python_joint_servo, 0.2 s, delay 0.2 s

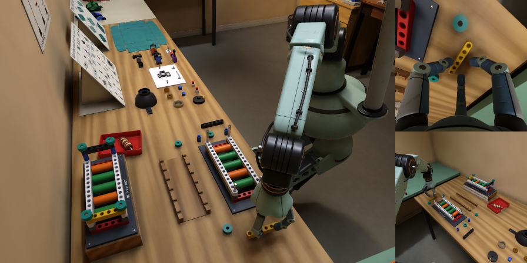R joints -49 50 64 -10 59 -40, 394 486 38, 0 0 -100, -7 100 0, 37, tips 0 -26 147, 23 13 147, -23 13 147. Torso joints 151. Base. Camera 647 838 683, -17 -75 -64, -97 25 -3
arm.servo_j([-0.859, 0.873, 1.120, -0.177, 1.025, -0.701])
arm.gripper.move(0.037)
arm.move_thumb(0.000, -0.026, 0.147)
arm.move_index(0.023, 0.013, 0.147)
arm.move_middle(-0.023, 0.013, 0.147)
torso.move(0.151)
base.move(0.000, 0.000, 0.000)

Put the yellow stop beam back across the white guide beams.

arm.servo_j([-0.854, 0.911, 1.116, -0.180, 0.991, -0.691])
arm.move_index(0.023, 0.014, 0.147)
